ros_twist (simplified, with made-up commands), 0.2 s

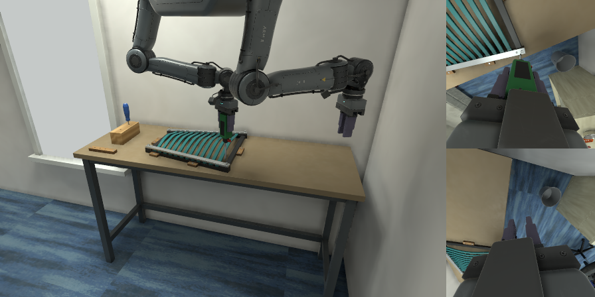R 301 -391 286, 0 0 -100, -61 -79 0, 23. L 173 55 218, 0 0 -100, -9 -100 0, 46. Base. Camera -630 -729 641, 64 64 -42, 71 -71 0

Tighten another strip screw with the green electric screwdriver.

right_twist: {linear: {x: 0.000, y: 0.000, z: 0.000}, angular: {x: 0.00, y: 0.00, z: 0.00}}
right_gripper: {position: 0.023}
left_twist: {linear: {x: 0.000, y: 0.000, z: -0.002}, angular: {x: 0.00, y: 0.00, z: 0.00}}
left_gripper: {position: 0.037}
cmd_vel: {linear: {x: 0.000, y: 0.000}, angular: {z: 0.00}}
